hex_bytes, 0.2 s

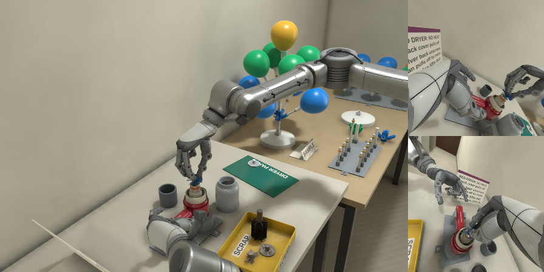R -47 552 831, -2 99 -14, -91 -8 -40, 6, tips 17 39 134, 26 59 135, 6 62 136, -11 46 60. L -88 583 704, 27 34 90, 96 0 -29, 55, tips 11 -2 134, 16 -100 135, 6 -47 80, -11 -44 71. Base. Camera 735, -2 46 89, 100 4 0

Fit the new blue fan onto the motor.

7F97F8841800800800FFF80080080080080080080080080080080080080080080080080080077E800800800800800800800800800800800800800800800
